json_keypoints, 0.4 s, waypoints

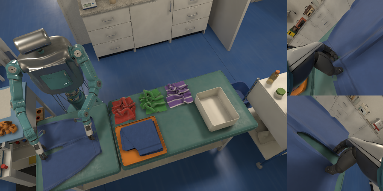R 588 -251 713, 1 0 -100, 100 8 1, 62, tips 15 8 124, 21 84 125, 4 86 125. L 555 135 714, 1 0 -100, -100 -8 -1, 35, tips 15 -22 124, 21 -71 126, 4 -72 125. Base. Camera 1292 488 2253, -54 10 -84, 28 96 -7
{"right": {"points": [586.8, -251.4, 833.2, 546.7, -254.8, 712.9, 628.6, -247.9, 713.5], "thumb": [15.3, 7.7, 124.4], "index": [21.1, 84.3, 125.4], "middle": [4.1, 85.6, 124.9]}, "left": {"points": [553.9, 135.3, 834.4, 527.4, 133.0, 714.2, 582.2, 137.4, 714.6], "thumb": [15.1, -21.5, 124.3], "index": [21.1, -70.9, 125.6], "middle": [3.9, -72.1, 125.4]}, "base": [0.0, 0.0, 0.000]}

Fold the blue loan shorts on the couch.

{"right": {"points": [586.8, -251.5, 829.0, 569.1, -253.0, 709.0, 603.5, -250.4, 708.9], "thumb": [16.8, 36.4, 120.9], "index": [20.9, 63.9, 123.3], "middle": [4.1, 70.2, 124.3]}, "left": {"points": [552.9, 136.0, 829.9, 535.4, 134.8, 709.8, 571.4, 137.5, 709.9], "thumb": [15.9, -33.0, 123.0], "index": [21.2, -62.9, 123.6], "middle": [3.8, -67.1, 124.4]}, "base": [-0.1, 0.2, 0.000]}
